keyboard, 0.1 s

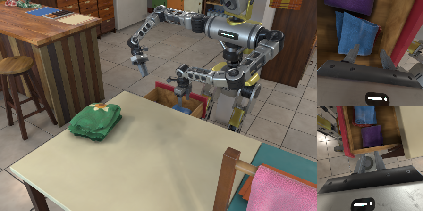R -79 774 1482, 34 80 -49, -54 -26 -80, 26. L 151 864 1319, 9 99 11, 62 -15 77, 62. Base. Camera 1659, 0 56 83, 100 -1 0

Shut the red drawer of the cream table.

R> d2 f1 w2 L> r2
